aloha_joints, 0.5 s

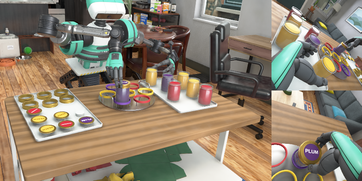R joints 141 45 -117 100 75 -80 96, 633 -228 123, 7 8 -99, 76 -65 0, 59, tips 15 11 124, 24 88 125, 6 82 125, -10 43 56, -22 42 51. L joints 15 68 -5 120 126 -33 22, 504 150 89, -10 -97 -24, -100 10 1, 83, tips 15 2 125, 21 -96 125, 4 -96 125, -13 -96 122, -27 -93 108. Torso joints 119. Base. Camera 1612 -965 580, -71 60 -37, 63 77 6
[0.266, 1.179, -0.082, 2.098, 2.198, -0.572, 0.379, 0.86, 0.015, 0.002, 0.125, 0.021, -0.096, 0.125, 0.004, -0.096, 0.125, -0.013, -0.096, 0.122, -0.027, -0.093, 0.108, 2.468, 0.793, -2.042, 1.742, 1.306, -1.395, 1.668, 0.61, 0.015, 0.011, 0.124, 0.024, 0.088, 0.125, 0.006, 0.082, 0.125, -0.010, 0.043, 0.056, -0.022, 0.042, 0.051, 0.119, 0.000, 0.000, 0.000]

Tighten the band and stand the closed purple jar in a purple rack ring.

[0.262, 1.179, -0.080, 2.099, 2.199, -0.572, 0.378, 0.86, 0.015, 0.002, 0.125, 0.021, -0.096, 0.126, 0.004, -0.095, 0.125, -0.013, -0.096, 0.122, -0.028, -0.097, 0.106, 2.449, 0.798, -2.047, 1.753, 1.285, -1.382, 1.687, 0.46, 0.017, 0.033, 0.121, 0.021, 0.072, 0.125, 0.006, 0.075, 0.124, -0.011, 0.043, 0.056, -0.022, 0.042, 0.051, 0.120, 0.000, 0.000, 0.000]
